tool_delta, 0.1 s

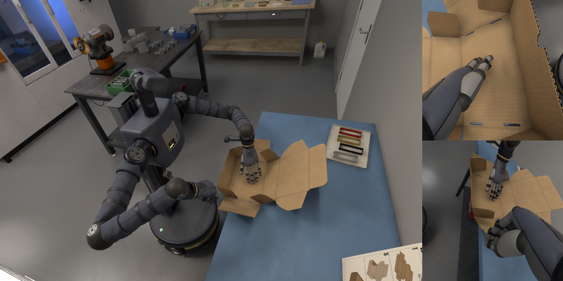R -120 800 518, 1 100 0, 74 0 67, 0, tips 15 42 124, 22 52 126, 4 50 125, -13 51 121, -27 53 110. L 76 937 797, -2 94 33, -10 -33 94, 30, tips 55 -104 74, 27 -144 96, 5 -155 101, -17 -145 97, -40 -123 85. Base. Camera 1783, -8 67 73, 99 12 0

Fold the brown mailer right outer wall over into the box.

R498500501500500500515t543528483i505564493m499551506r496533506l493515502 L502498507494501502498t500501500i500500500m502504504r500500500l500500499 B500500500
